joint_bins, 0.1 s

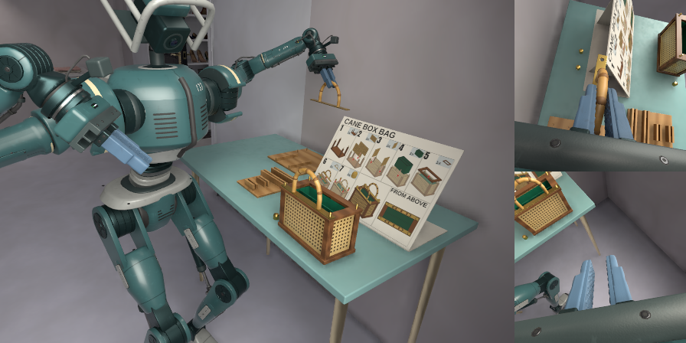R joints 5 79 35 132 -70 82 0, 353 -276 1119, 50 50 -71, 71 -70 1, 17. L joints 82 124 -57 91 -53 87 -45, 248 599 1143, 63 -24 -73, -36 -93 0, 12. Torso joints 353. Base. Camera 809 -547 1321, -57 72 -40, 78 63 2

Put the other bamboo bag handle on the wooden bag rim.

128 128 128 128 128 128 128 38 125 127 132 141 127 120 141 1 128 128 128 128
